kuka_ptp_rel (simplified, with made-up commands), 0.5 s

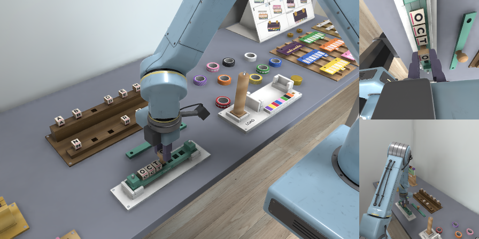R joints -34 37 14 116 -26 33 -37, 383 319 70, 0 0 -100, 100 0 0, 19. Torso joints 497. Camera -8 635 575, 57 -52 -63, -67 -74 1

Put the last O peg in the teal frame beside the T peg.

PTP_REL {A1 -0.45, A2 1.26, A3 -0.58, A4 -0.05, A5 -0.13, A6 -1.44, A7 0.81}
GRIP(0.0)
